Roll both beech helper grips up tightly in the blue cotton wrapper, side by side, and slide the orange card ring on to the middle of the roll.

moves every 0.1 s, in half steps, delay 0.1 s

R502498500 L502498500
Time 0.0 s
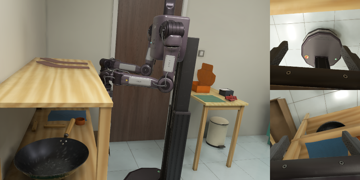C515 R452617668500600500512500401110e535567660 L468622572500600500488500599110e558569558

R504494497503500504500 L510502499499498504500
R507490493505502509500 L522506495497494508500
R512478484509504519500 L543516486496484517500
R519464475514506528500 L565524477494476527500
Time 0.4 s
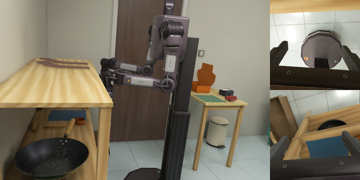C515 R452615667495600503511503401110e537568661 L471623571495600498484501599110e561569556

R528456466515506536500 L575518474492474533500
R533454459513504539500 L569502470495476537500
R536456457511502537500e496464660 L558488470497478537500
R542460454507500535500e463446656 L536458467496484533500
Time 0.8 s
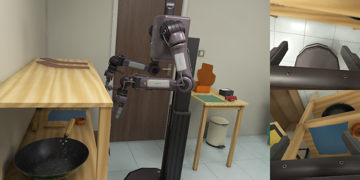C515 R458606658469594515504517402110e549567684 L486626565471595491465498594110e581563538

R548462453502498532500e439428642 L513426464494490531500
R554464454498496529500e420424610 L501412464494496527500
R555466460497496525500e415432570 L493408465495500523500
R545472472498496518500e432454534 L494424471496500517500
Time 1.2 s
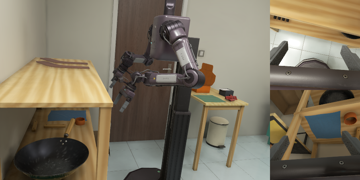C515 R470598648447584515502519402110e536553715 L489610557451586485460493592110e585550516

R528480482500498512500e455476510 L497448480495500511500
R513490490499498506500e476490501 L499472490497500506500
R504496497e492498499
R500498500500500500500e500502498
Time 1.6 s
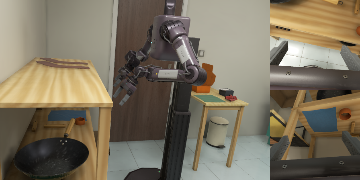C515 R475594644441579513502518402110e526546720 L488600554445582484461492592110e584545508

Re500502500
hold
hold
hold
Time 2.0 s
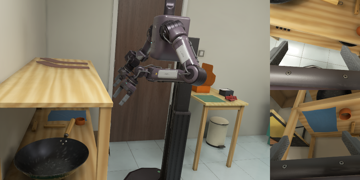C515 R475594644441579514502518402110e526546720 L488600554445582484461492592110e584545508

hold
L502498502
R502498502
R504498501 L504498501
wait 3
R502502502e498504500 L502502502
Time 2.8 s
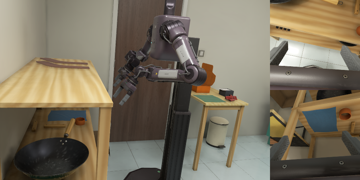C515 R475594644441579514502518402110e526546720 L488600554445582484461492592110e583545508

R502512502e498514498 L502510502e496516503
R500522500e500526498 L500522500e496528501
R500532500e500538498 L500534500e498538500
R502542500e496540499 L502542500e500542502
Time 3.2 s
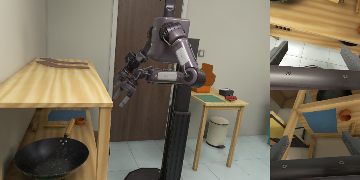C515 R475598644441579514502519402110e525548720 L488604554445582484461492592110e583548508

R504552499e484536498 L504550499e505544505
R502548502e490538499 L502546500e503542504
R502542502e496540499 L502542500e500542502
R504538501e502542500 L502538502e498542500
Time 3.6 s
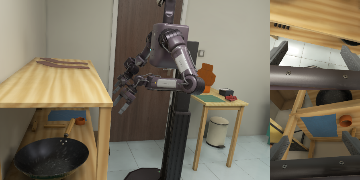C515 R475609644441579514502518402110e524557720 L488614554445582483461492592110e584557509

R502538502e502542500 L502538502e498542500
R502540500e500542498 L502538502e498542500
R502540500e496540499 L502540500e498542502
R502540500e496540499 L502540500e500542502
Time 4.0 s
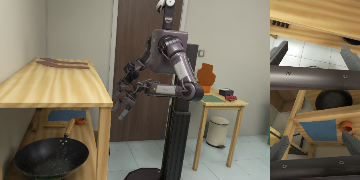C515 R475618644441579514502518402110e524566720 L488624554445582484461492592110e584566509

R502540502e498540498 L502540500e500542502
R502536502e504542499 L502534502e498540500
R502536500e502540500 L502536502e498540500
R502538500e498540498 L502538500e498542500
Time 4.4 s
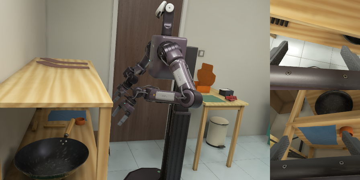C515 R475626644441579514502519402110e524575720 L488632554445582484461492592110e584575509

R500538502e500542500 L502538500e498542500
R502540502e500542500 L502538500e498542500
R502538500e502544500 L502536502e498542500
R502528500e512548498 L502530502e494542499
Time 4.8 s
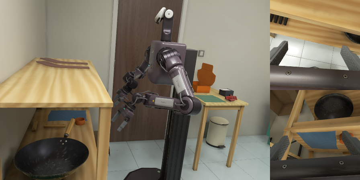C515 R475636644441579514502519402110e524584720 L488641554445582483461492592110e584584509

R502516500e514536498 L502518500e494530497
Re504514499 Le498512500
hold
hold
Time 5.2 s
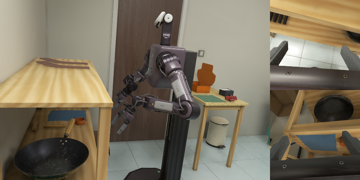C515 R475638644441579514502518402110e526591720 L488644554445582483461492592110e583590508

hold
R500500500502498500495
R495504495508490499500 L502500500500500498500
R486506486516480498500 L504502497500498498500
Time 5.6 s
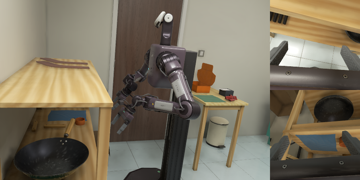C515 R475639644441579514504520402110e526591720 L488645554445582484461492592110e583590508

R468510474531462494500 L505504495499498496500
R457516464545444488500 L507506493499496494500
R449520454552434485500 L509506491499496492500
R445520453554430484500e465534422 L509508491499496492500
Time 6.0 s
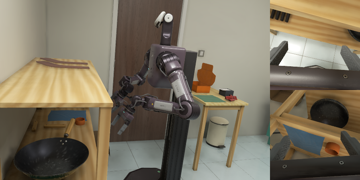C515 R467642638441580515537543418105e523597711 L489646552449584482459494591110e583590509

R445518453556428484500 L509508491499496492500
R447518453559426486500e443502435 L509506491499496492500
R447516453559428486500e434488444 L509506493499496492500
R447514455559430486500e434480446 L509506493499496492500
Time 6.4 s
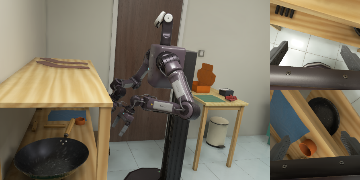C515 R455647627441579518575561475105e514601695 L490647550455587480456498590110e584591510

R452512456561430488500e436476444 L509506491499496492500
R452510458565432489500e435470440 L509506491499496492500
R454508456567434487500e440464433 L509506493499496492500
R454508456567436485500e444458429 L509506493499496492500
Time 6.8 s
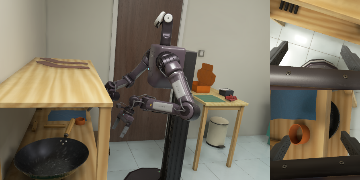C515 R443650617438575525576548545105e500597682 L492649548461589478453501588110e585592512

R456508460563440485500e448456428 L507506493499496494500
R461506463559446486500e456452427 L507506493499496494500
R472502474543462490500e470460442 L507502495499496494500
R484498486527476494500 L504500499
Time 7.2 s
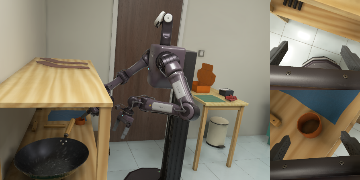C515 R433651607434568531550509586105e489587666 L493651546467591477450504587110e585593514

R494500497514488496500 L502500502
hold
R502498502
hold
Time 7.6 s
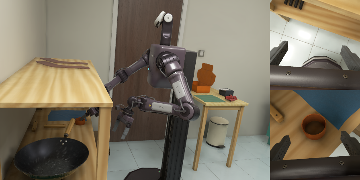C515 R432652606433567532543500590105e487584660 L493651546467591476450505586110e585593514

L502498502
hold
R499504504
R491512507
R480520513
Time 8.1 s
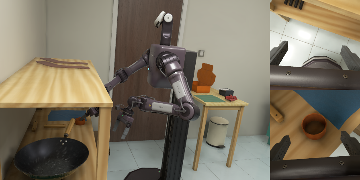C515 R431652606433567532543500590105e486583660 L493651546467591476450505586110e585593514

R470530516
R464538519
R462538517
R468532516
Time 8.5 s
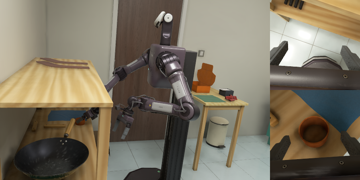C515 R424660610433567532543500590105e484579660 L493651546467591476450505586110e585593514

R477522511
R487512508
R495504505
hold
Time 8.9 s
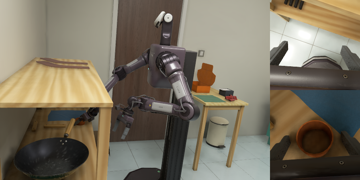C515 R419665612433567532543500590105e483578658 L493651545467591476450505586110e585593514

hold
R502498502500500500497
hold
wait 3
R502498502498500500497
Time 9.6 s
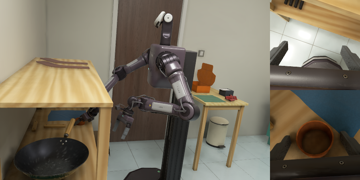C515 R419665612433567532543500590102e483578658 L493651546467591476450505586110e585593514

hold
R503498504500500500497
hold
R502498502500500500497
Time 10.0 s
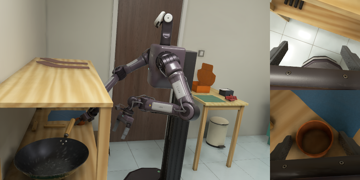C515 R419665612433567532543500590096e483578658 L493651546467591476450505586110e585593514

R500498502
R500498502500500500497
hold
R502498502500500500497
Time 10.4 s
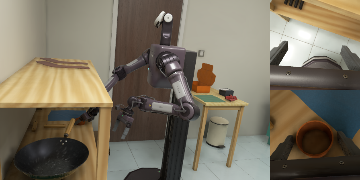C515 R419665612433568532543500590090e483578658 L493651546467591476450505586110e585593514

hold
R502498502500500502497
hold
R502498502500500500497
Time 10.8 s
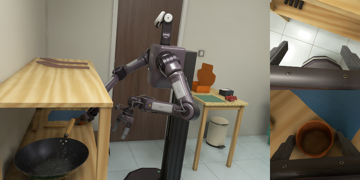C515 R419665612433567532543500590084e483578658 L493651546467591476450505586110e585593514

hold
R502500502500500500497
hold
R502498502498500500497
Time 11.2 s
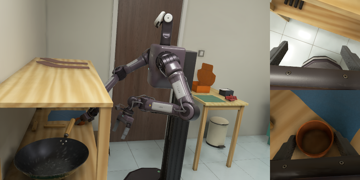C515 R419665612433567532543500590078e483578658 L493651546467591476450505586110e585593514

hold
R501498504500500500497
hold
R502498502500500500497
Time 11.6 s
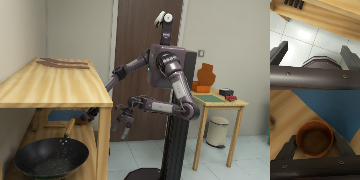C515 R419665612433567532543500590072e483578658 L493651546467591476450505586110e585593514

hold
R502498502500500500497
hold
R500498502500500500497
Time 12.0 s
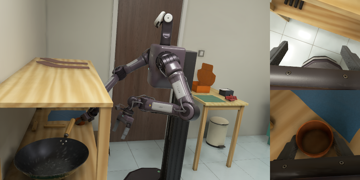C515 R419665612433567532543500590067e483578658 L493651546467591476450505586110e585593514

hold
hold
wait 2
R504482501
R514464500498500498500 L502498502
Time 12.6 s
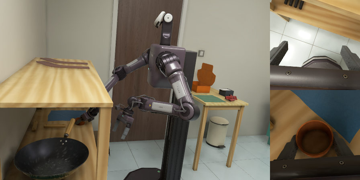C515 R419664612433567532543500590066e483578658 L493651546467591476450505586110e585593514

R541456506488498489500 L509500491500496498500
R573456514479496481500 L515500478501494494500
R598476525472494472500 L524500466503492492500
R617504532467492466500e523516608 L529502460503490492500
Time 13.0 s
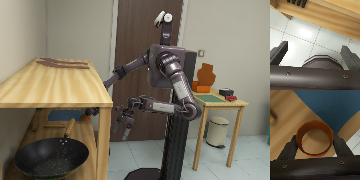C515 R430655613440577522541506591066e482579670 L495651542471593476447505585110e589594518

R619524532469492468500 L529504458501488492500
R608532526476494471500 L523504461501490492500
R583530517485496476500 L516504470501494494500
R552520511490496485500 L512502482501496496500
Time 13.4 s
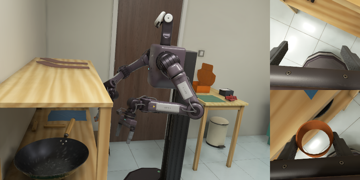C515 R454660619459591502539516591066e488581692 L501652533479595476442507581110e599597534

R527510506495498493500 L507500491
hold
hold
hold
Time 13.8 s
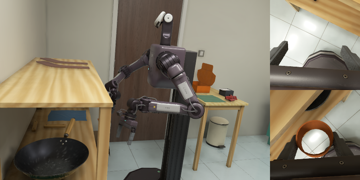C515 R459662620463593499538517591066e491582697 L502652531480595476441508580110e601598538

hold
hold
B502499495
B505496485
B508493474
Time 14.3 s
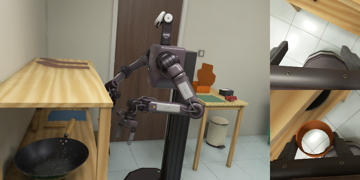C515 R459662621463593499539517591066e491582697 L501652532480595476441508580110e600598538

B511491465
B513489456
B516486448
B518484441
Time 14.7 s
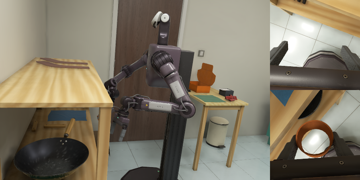C515 R455662636463593503548516586066e495582708 L488652542478595479450508586110e586598538

R502498501 B520483434
B521482429
B522480425
B523479423
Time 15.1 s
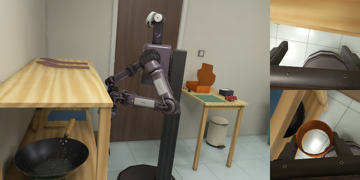C515 R452662665465593510564516575066e505582728 L466652567474595483468508594110e562598543

B523479422
L503498501 B523479422
B522480424
B522481428
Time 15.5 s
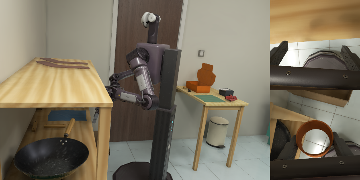C515 R456662701468593518580516557066e523582749 L446652602471595490492508599110e534598556

B520482432
B519484438
B517486444
B514488452
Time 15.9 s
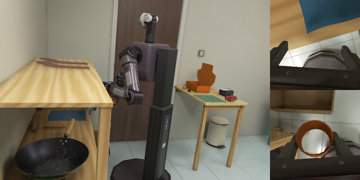C515 R467662730472593524591517539066e543582763 L436652636469595496513508599110e512598572

B512490461
B509493471
B506495481
B503497491
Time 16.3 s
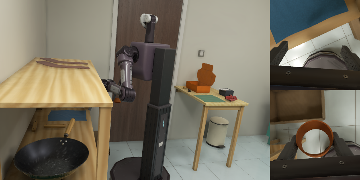C515 R476662746476593528595517527066e555582769 L434652657469595500525508597110e501598584

hold
hold
hold
hold
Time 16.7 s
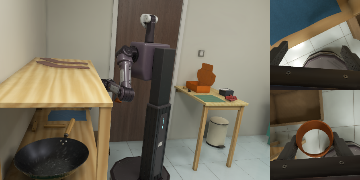C515 R478662748476593528595517526066e557582770 L434652659469595501527508596110e500598585

hold
hold
hold
L491498488500496500460
